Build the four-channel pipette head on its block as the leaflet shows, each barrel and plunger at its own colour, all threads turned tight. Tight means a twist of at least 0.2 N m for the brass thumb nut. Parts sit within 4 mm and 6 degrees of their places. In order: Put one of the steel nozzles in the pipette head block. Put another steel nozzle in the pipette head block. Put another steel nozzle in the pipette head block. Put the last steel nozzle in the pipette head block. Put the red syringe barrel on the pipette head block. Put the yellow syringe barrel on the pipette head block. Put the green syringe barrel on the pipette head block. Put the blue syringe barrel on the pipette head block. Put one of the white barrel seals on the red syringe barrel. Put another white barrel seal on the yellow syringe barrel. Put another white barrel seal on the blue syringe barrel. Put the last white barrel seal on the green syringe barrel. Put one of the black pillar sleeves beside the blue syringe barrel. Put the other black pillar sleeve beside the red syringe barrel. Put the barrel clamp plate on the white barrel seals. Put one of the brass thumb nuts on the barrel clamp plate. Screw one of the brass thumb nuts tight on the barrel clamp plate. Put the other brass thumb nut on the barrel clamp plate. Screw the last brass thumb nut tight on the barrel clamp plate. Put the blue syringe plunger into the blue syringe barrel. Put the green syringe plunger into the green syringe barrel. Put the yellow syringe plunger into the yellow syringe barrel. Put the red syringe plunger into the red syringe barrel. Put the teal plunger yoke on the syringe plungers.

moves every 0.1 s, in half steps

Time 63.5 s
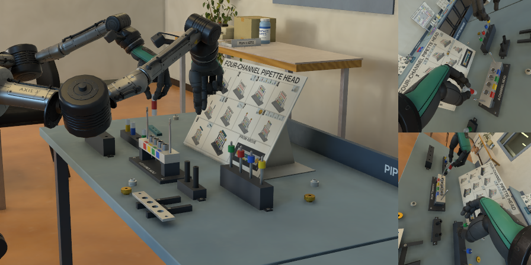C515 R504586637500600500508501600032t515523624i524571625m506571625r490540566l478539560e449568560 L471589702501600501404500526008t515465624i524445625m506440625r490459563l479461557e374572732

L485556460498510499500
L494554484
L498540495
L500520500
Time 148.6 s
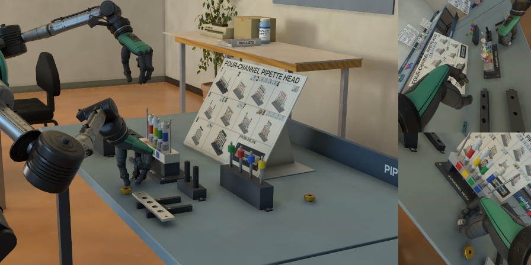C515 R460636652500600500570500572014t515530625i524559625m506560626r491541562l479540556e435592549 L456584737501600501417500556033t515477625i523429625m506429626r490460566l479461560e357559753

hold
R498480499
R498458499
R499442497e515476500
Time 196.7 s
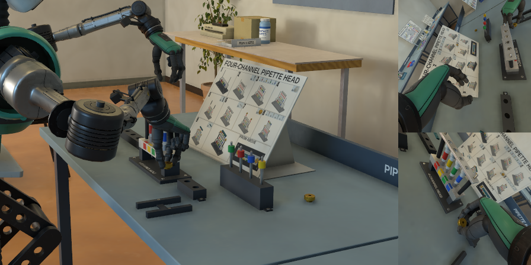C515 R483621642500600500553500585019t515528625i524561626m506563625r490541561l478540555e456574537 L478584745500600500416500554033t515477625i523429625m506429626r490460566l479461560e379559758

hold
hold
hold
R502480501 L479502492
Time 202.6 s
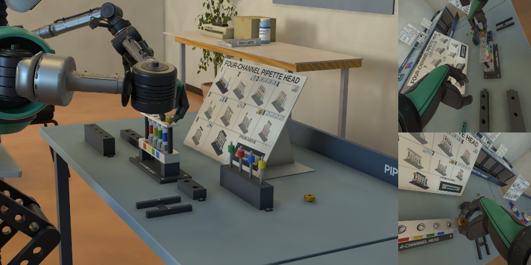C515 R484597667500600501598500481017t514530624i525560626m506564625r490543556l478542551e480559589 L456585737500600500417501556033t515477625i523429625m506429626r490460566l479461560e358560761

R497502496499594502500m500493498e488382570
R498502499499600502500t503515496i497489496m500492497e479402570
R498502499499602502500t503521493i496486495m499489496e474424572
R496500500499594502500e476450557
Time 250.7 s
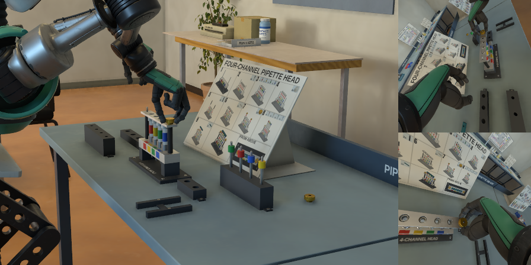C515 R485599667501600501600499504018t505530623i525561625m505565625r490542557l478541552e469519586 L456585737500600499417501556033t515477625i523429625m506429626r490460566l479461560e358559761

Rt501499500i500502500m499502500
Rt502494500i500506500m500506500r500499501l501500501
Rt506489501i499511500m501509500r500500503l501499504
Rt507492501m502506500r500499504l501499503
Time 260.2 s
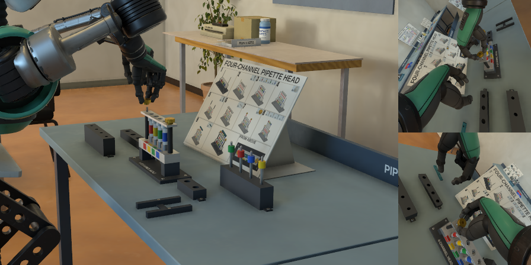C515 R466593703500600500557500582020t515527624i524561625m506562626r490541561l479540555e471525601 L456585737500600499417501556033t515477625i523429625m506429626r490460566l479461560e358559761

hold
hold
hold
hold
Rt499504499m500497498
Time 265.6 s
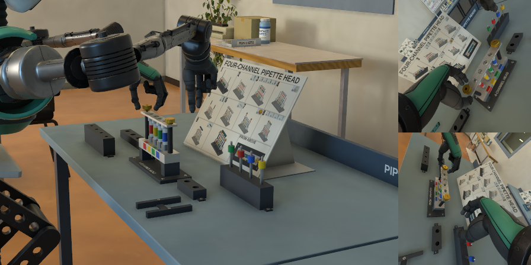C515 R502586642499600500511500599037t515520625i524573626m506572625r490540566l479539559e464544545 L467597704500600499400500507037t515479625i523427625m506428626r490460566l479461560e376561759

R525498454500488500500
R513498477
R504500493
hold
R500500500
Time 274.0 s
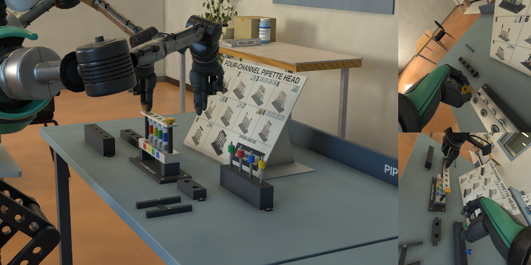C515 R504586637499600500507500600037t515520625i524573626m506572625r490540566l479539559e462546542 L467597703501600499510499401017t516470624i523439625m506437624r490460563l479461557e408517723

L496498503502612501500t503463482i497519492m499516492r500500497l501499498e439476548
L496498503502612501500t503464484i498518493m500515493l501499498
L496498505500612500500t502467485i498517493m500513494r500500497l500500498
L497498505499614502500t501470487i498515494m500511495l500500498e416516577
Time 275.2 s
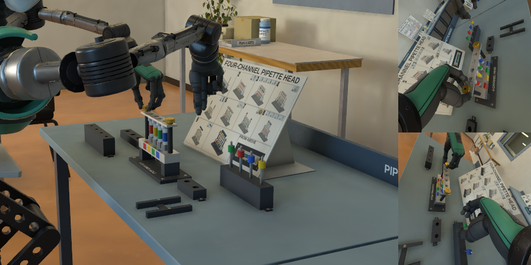C515 R504586638499600500507500600037t515520625i524573626m506572625r490540566l479539559e462546542 L466597704500600501415500552017t515469624i524438625m506436625r490457556l478458551e373536757

L503498504499592502500t501475490m499512495e531580510
L503498504499600502500
L503498504499608502500i497514495
L504498502497612501500e581524471
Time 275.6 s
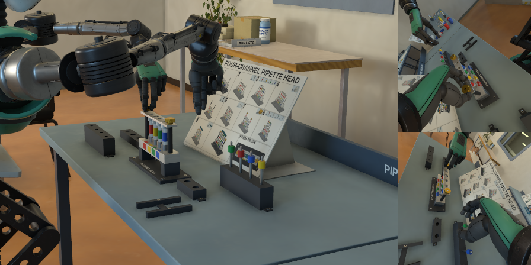C515 R504585638500600500508500600037t515520625i524573626m506572625r490540566l479539559e462546542 L466597704501600502471499596017t516469624i524438625m505436625r490457556l478458551e383549757

L504498502497614501500
L504498502499614502500e594510448
L503498499501614503500e592496438
L503498499501614503500e584486432
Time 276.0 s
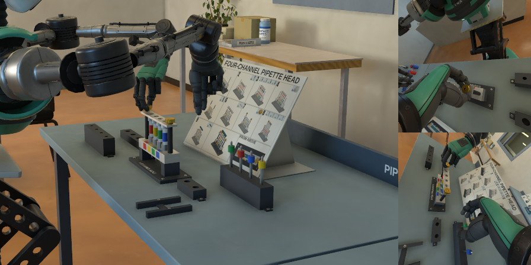C515 R504586638499600499507501600037t515520625i524573626m506572625r490540566l479539559e462546542 L466597704502600500550499586017t516469624i524438625m505436625r490457556l478458551e401551747

L503498499502614501500
L503498499502614501500e562478432
L501498498501610503500e549458435
L501498498501590503500e533448447
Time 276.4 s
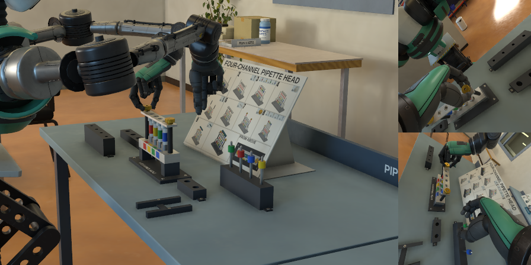C515 R504586638499600500507501600037t515520625i524573626m506572625r490540566l479539559e462546542 L467597704501600499597499525017t516469624i524438625m505436625r490457556l478458551e414546734

L501498498502566501500e519452460
L500496500502538501500
hold
Lt499479492i497513495m501510495
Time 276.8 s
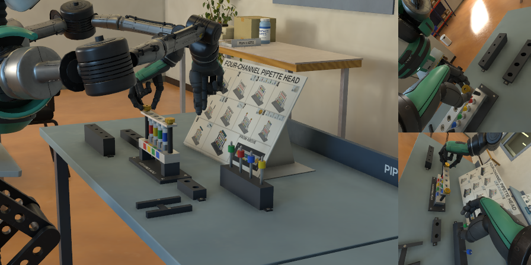C515 R504586638499600500507501600037t515520625i524573626m506572625r490540566l479539559e462546542 L467597704501600500600499502017t515469624i524438625m505436625r490457556l478458551e416540729

Lt498484495i498510497m501508497
Lt499484495
Lt500482494i498510496
L499496497t501482494
hold
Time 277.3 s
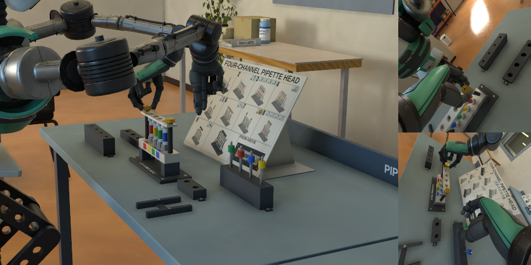C515 R504586638499600500507501600037t515520625i524573626m506572625r490540566l479539559e462546542 L467597704501600500600499502018t513470624i523439625m506436625r490457556l478458551e416540729

Lt502479493i498511496m500510496
Lt503474490i498514495m499513495
Lt504469487i498516494m499515493
Lt504466485i497518493m499516493
Lt502482494i498509497m500508497
L499496497t500501500i499500500m501500500
Lt500501500i500499500m500499500
L499496497500498500500t500502500i500498500m500498500
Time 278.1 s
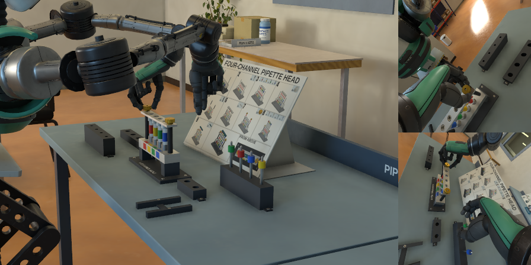C515 R504586638499600500507500600037t515520625i524573626m506572625r490540566l479539559e462546542 L467597704501600500600499502021t514472624i524437625m507434625r490457556l478458551e416540729

L501498498500486500500t500501500i500498500m500498500
L500500500500464500500t500502500i500498500m500497500
L499500502500436500500t500505500i500494500m500495500r500502504l500500502e481504524
L497500501500410500500t501505500i500493500r500501504l500501503
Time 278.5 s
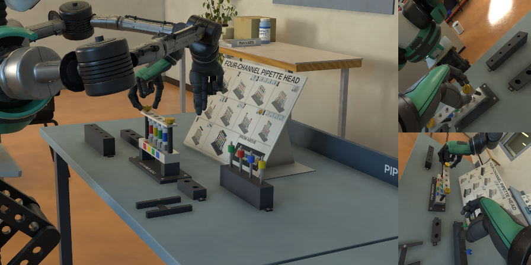C515 R504586638499600500507500600037t515520625i524573626m506572625r490540566l479539559e462546542 L467597704501600500594499535029t514475624i524432625m506430625r490458558l478459552e414540731

L497500501498394499500i500495500r500502507l501503504e453500555
L497500501498388499500l501502505
L499498502498386499500r500500503l500500503e426492566
L497498501498386499500r500500502l500500503
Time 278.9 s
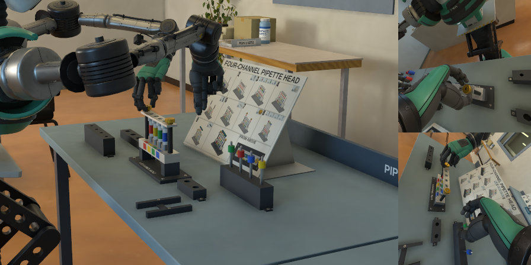C515 R504586638499600500507500600037t515520625i524573626m506572625r490540566l479539559e462546542 L467597704501600501540499592034t515477624i524428625m506429625r490459563l478460557e403540743

Re498500499 L497500501498386499500r500500502e409482558
L498500499498386499500
L498498499499386497500r500500502l500500501e406470537
L498498499501386498500
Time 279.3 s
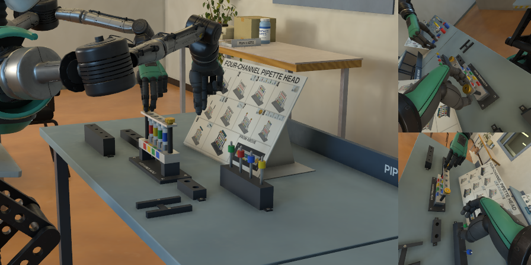C515 R504586638499600500507500600037t515520625i524573626m506572625r490540566l479539559e462546542 L467597704500600501460499592034t515477624i524428625m506429625r490459566l478461559e385536753

L498498499499394497500e432442503
L498500499499406497500
L498500499501414498500
L500498500500422500500e490394437
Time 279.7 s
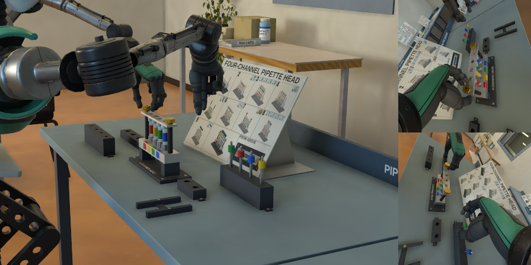C515 R504586638499600500507501600037t515520625i524573626m506572625r490540566l479539559e462546542 L467597704500600501415500553034t515477624i524428625m506429625r490459566l478461559e375522750

L499498502498432499500e501402429
L499498502500436500500e506434443
L498500499500436500500e510462461
L500500500500430500500e518484477
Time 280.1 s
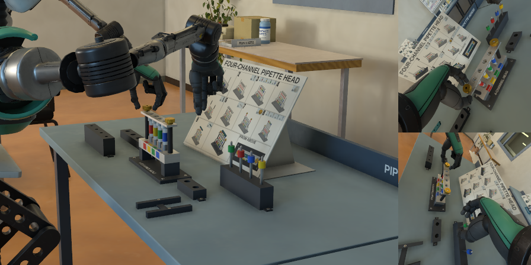C515 R504586638499600500507500600037t515520625i524573626m506572625r490540566l479539559e462546542 L466597704500600500400500503034t515477624i524428625m506429625r490459566l478461559e376507738

L502498501501422498500e527504495
L501500498501414498500e544524506
L504500497501402498500e564538505
L503500499498392499500e581540488
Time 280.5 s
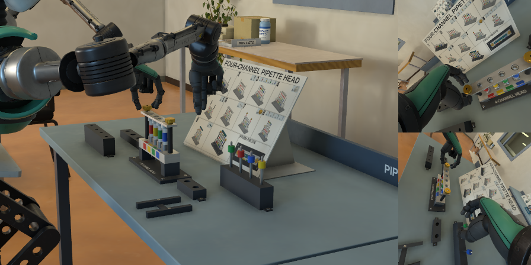C515 R504586638499600500507501600037t515520625i524573626m506572625r490540566l479539559e462546542 L467596704501600500419501441034t515477624i524428625m506429625r490459566l478461559e384511738

L503500499498386499500
L501500498500386500500
L499500497499386502500e578504431
L499500497499386502500
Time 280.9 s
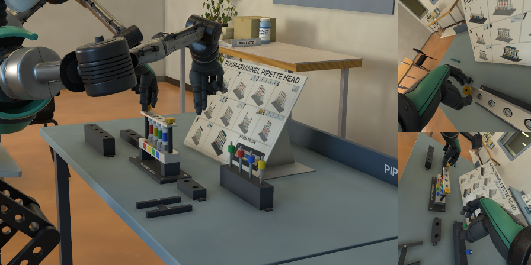C515 R504585638499600500507500600037t515520625i524573626m506572625r490540566l479539559e462546542 L467596704501600500487500401034t515477624i524428625m506429625r490459566l478461559e401513729

L499500497500386500500
L499502497500396500500e550526457
L501502498497416501500
L500500500497442501500
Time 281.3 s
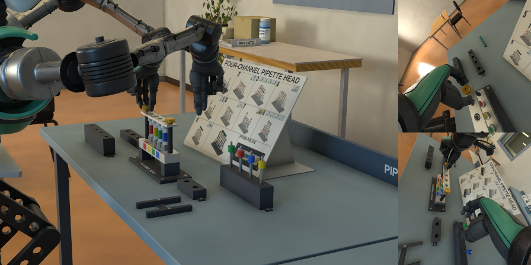C515 R504586638499600500507501600037t515520625i524573626m506572625r490540566l479539559e462546542 L467597703501600499553499415034t515477624i524428625m506429625r490459566l478461559e411518720

L500500500500472500500
L500498500500492500500
hold
hold
hold
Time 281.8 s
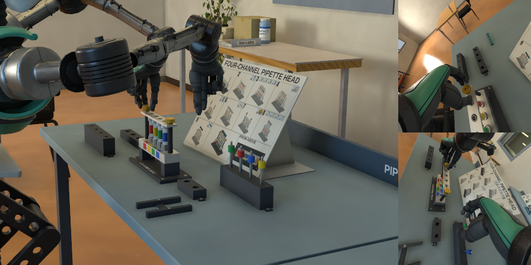C515 R504586638499600500507500600037t515520625i524573626m506572625r490540566l479539559e462546542 L467597703500600499559499419034t515477624i524428625m506429625r490459566l478461559e413520719

hold
L499502502
hold
L499502502
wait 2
Lt500499500i500502500m500502500
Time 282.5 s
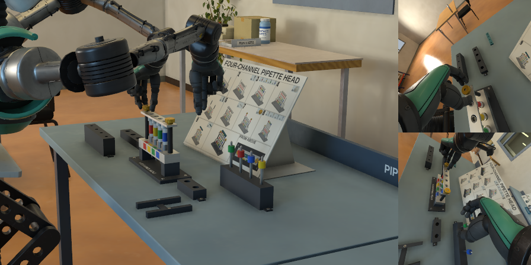C515 R504586638499600500507500600037t515520625i524573626m506572625r490540566l479539559e462546542 L467597704500600499559499419034t515477624i524428625m506429625r490459566l478461559e413520720

L498500499t500494500i500507500m500507500
L498500499501502498500t500498500i500503500m500502500
L498498499501506498500t501489498i499505499m500505499r500500498l501500499
L500498500500524500500t500499500i500502500m500502500r500501500l501500500
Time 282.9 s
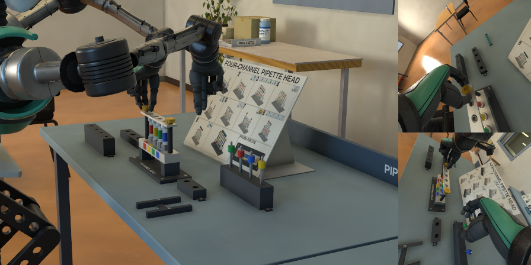C515 R504586638499600500507500600037t515520625i524573626m506572625r490540566l479539559e462546542 L467597704501600500557499418025t515473624i523433625m506433625r490459566l478461559e412520720

L500500500501548503500t500502500i500504500m500504500e484482506
L497500501502578501500i500504500m500501500
L497498501500600500500t501493499i500503499m500503499
L498498499500610500500t502477493i499509497m499510496r500500498l500500498e443476548
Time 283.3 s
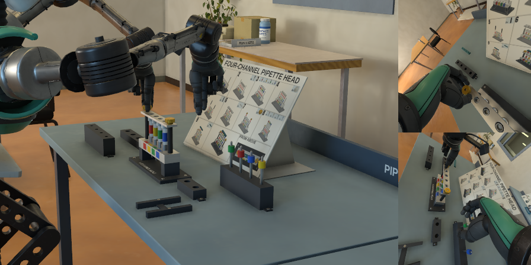C515 R504586638499600500507500600037t515520625i524573626m506572625r490540566l479539559e462546542 L467597703500600500500500400020t516473624i524438625m506437625r490460566l479461559e406515724

L497500501500612500500t504464486i498515494m499516493r500500497
L497498501500612500500t503463483i497517493m499516492r500500497l501500497e426492564
L498498504500612500500t502463483i497518493m499517492r500500497
L498498504500612500500r500500497l501499498e415520574
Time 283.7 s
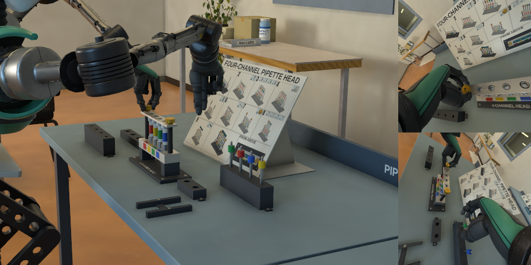C515 R504586638499600500507500600037t515520625i524573626m506572625r490540566l479539559e462546542 L467597703500600500427500432016t517469624i523438625m504439624r490460562l479461556e392514737

L496498503500612500500r500500497l500500498e417554584
L498498504500606500500t500466484r500500497l500500498
L498498504498600499500t499470487i497517494m502515493r500500497l500500498
L498498504498594499500t498472488i497516494m502513494l500499498
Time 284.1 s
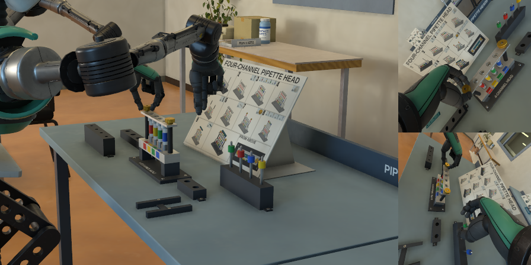C515 R504586638499600500507500600037t515520625i524573626m506572625r490540566l479539559e462546542 L467597703500600500400500501016t517469624i523438625m505438625r491461559l479460553e377524751

L500498504498588499500t498474489i498515494m501513494r500499498l500499498
L501498503499584502500t498476491i498514495m500513494e488566530
L501498503499586502500t498477491i498513495l500499499e507588528
Re502500501 L501498503497588501500t498477492i498512496m500512495r499499499e522594519
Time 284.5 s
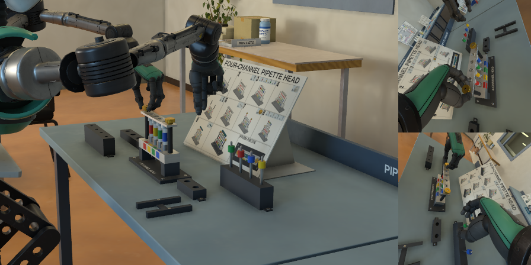C515 R504586638499600500507500600037t515520625i524573626m506572625r490540566l479539559e462546542 L467597704500600501419500559017t515470624i524438625m507437625r491460557l479459552e374538757

L501498503497596501500t499477492m499512495l500499499
L501498503499604502500
L501498503499610502500r500498499
L501498503499612502500e586522466
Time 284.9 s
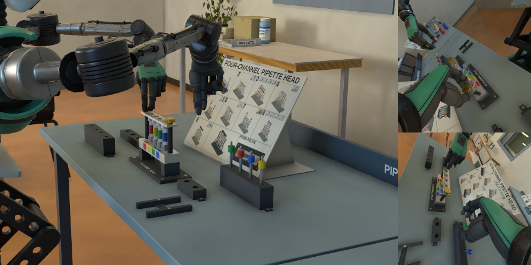C515 R504586638499600500507500600037t515520625i524573626m506572625r490540566l479539559e462546542 L466597704501600501481499598017t515469624i524438625m506437625r490458556l478458551e385549756

L502498501499614502500
L502498501499614502500e594506444
L502498501501614503500e590492435
L502498501501614503500t500476491m500513494e583484429
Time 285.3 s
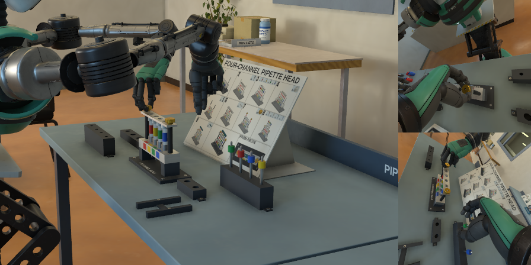C515 R504585638499600500507500600037t515520625i524573626m506572625r490540566l479539559e462546542 L466597704502600500559499581017t515469624i524438625m506437625r490457556l478458551e403550746

L503498499503614504500
L503498499503614504500e559464429
L501498498503602504500e541448438
L500496500502580501500e521450457
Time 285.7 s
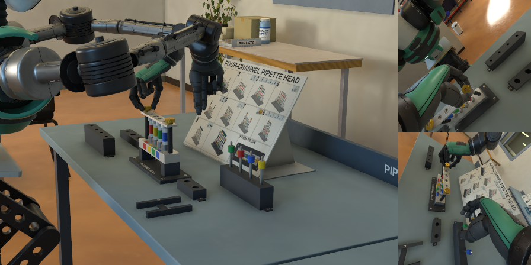C515 R504586638499600500507501600037t515520625i524573626m506572625r490540566l479539559e462546542 L467597704501600500598499518017t514469624i524438625m507437625r490457556l478458551e414544732

L500498500502550501500e514468471
L500498500502524501500
hold
hold
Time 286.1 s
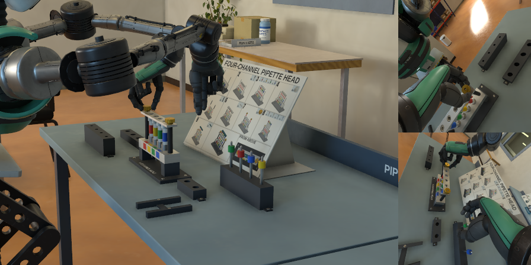C515 R504586638499600500507501600037t515520625i524573626m506572625r490540566l479539559e462546542 L467597704501600500600499501017t514469624i524439625m507437625r490457556l478458551e416540729

Li497512496m499514494
Lt502475491
L500496500
hold
L499496497
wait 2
Lt501487496i499506498m500507497
L498496499500498500500t501500500i500501500m500501500
Lt500501500i500499500m500499500
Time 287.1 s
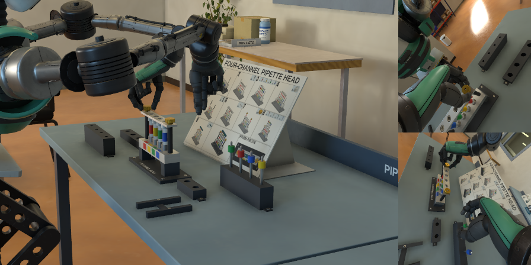C515 R504586638499600500507500600037t515520625i524573626m506572625r490540566l479539559e462546542 L467597704501600500600499502019t514471624i523438625m506436625r490457556l478458551e416540729

L500496500500494500500t500501500i500498500m500498500
L500498500500476500500t500501500i500498500m500498500
L500500500500452500500t500502500i500498500m500498500e490506515
L498500499500422500500t500506500i500493500m500494500r500500503l500501503
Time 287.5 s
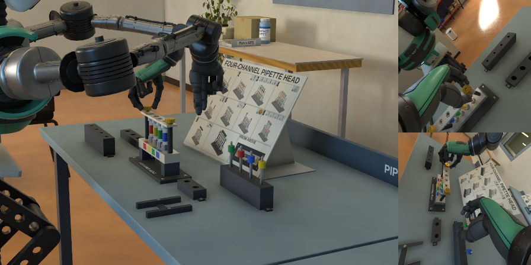C515 R504586638499600500507500600037t515520625i524573626m506572625r490540566l479539559e462546542 L467597704501600500598499519024t514473624i524435625m506434625r490457556l478458551e415540730

L497500501498400499500i500492500m500495500r500501504e464500547
L497500501498390499500i500495500r500502507l501502506
L497500501498386499500t501501500i500499500e435494564
L497500501498386499500r500499503l500500503
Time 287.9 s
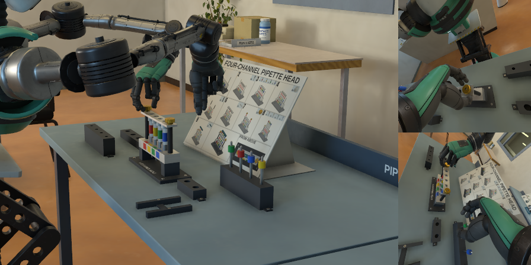C515 R504586638499600500507500600037t515520625i524573626m506572625r490540566l479539559e462546542 L467597704500600501558499582035t514478624i524428625m506429625r490459563l479461557e405540741

Re499498502 L497498501498386499500r500500502l500500502e412486562
L498500499499386497500r500500502l500500502
L498500499499386497500e403474544
L498498499499386497500r500501501
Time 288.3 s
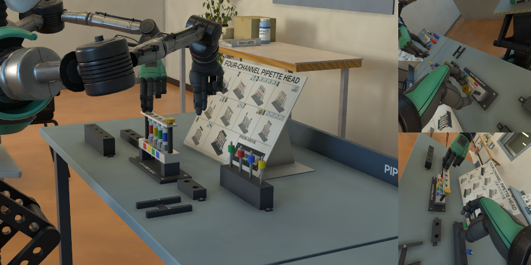C515 R504586638499600500507500600037t515520625i524573626m506572625r490540566l479539559e462546542 L467597704500600501480499598034t515478624i524429625m506429625r490459565l478461559e387537752

L498498499498390499500e422452513
L498498499498400499500
L498498499499412497500e461420474
L498500499501420498500
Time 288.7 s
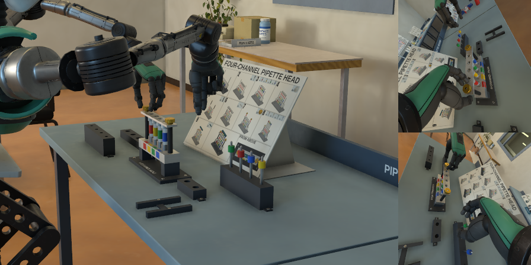C515 R504586638499600500507501600037t515520625i524573626m506572625r490540566l479539559e462545542 L467597704500600500420500560034t515478624i524429625m506429625r490460566l479460559e375525752

L498500499501428498500
L500498500500436500500e504418437
L499498502500438500500e508448453
L499500502500434500500e512474470
